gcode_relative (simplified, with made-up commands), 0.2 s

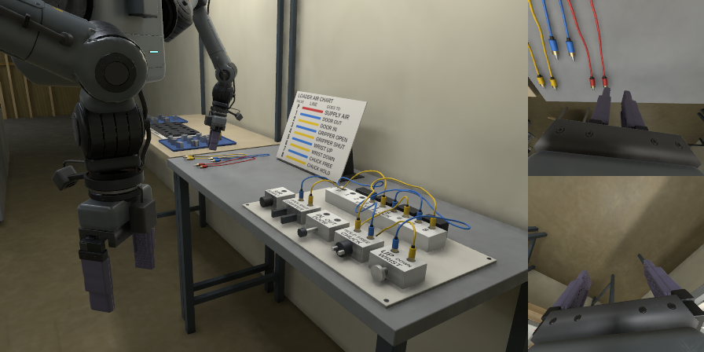R 261 -383 157, 0 0 -100, 0 100 0, 94. L 8 635 95, -19 -12 -97, 53 -85 0, 22. Base. Camera 549 -805 456, -21 93 -30, 97 23 1

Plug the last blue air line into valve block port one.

T2 G91 G1 X-26.0 Y15.7 Z-10.6 A-4.0 B6.0 C2.7 S22.3
